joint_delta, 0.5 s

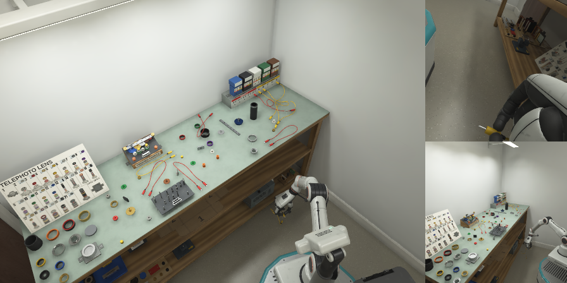R joints 20 66 76 12 78 -149, 573 -84 261, -21 0 -98, 3 100 -1, 0, tips 24 55 154, 26 80 156, 10 64 89, -14 61 80, -31 59 72. Torso joints 113. Base. Camera -311 553 2110, 68 -13 -72, -26 -96 -7

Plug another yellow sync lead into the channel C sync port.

R532244768611433597500t501510496i502490495m500500500r500500500l501499500 B500500500
